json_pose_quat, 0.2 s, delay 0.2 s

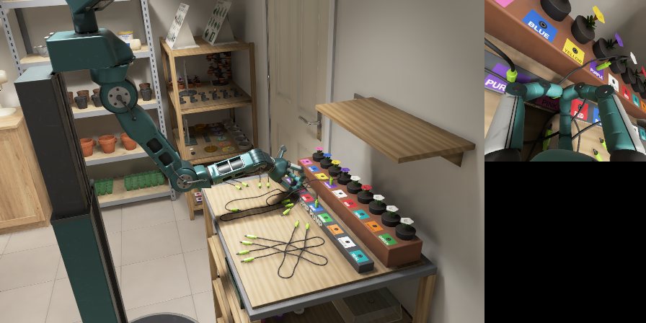R 683 43 76, 81 -16 -57, -7 -98 18, 1, tips 0 -14 139, 4 2 137, -7 4 137. Base. Camera 123 -1185 808, 23 87 -43, 96 -28 -5
{"arm": {"position": [0.683, 0.043, 0.076], "rotation": [0.097, 0.885, 0.011, 0.455], "gripper": 0.001, "thumb": [0.000, -0.014, 0.139], "index": [0.004, 0.002, 0.137], "middle": [-0.007, 0.004, 0.137]}, "base": [0.000, 0.000, 0.000]}

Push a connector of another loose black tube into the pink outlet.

{"arm": {"position": [0.688, 0.035, 0.054], "rotation": [0.102, 0.886, 0.009, 0.451], "gripper": 0.018, "thumb": [0.000, 0.008, 0.119], "index": [-0.021, -0.012, 0.110], "middle": [0.019, -0.011, 0.111]}}
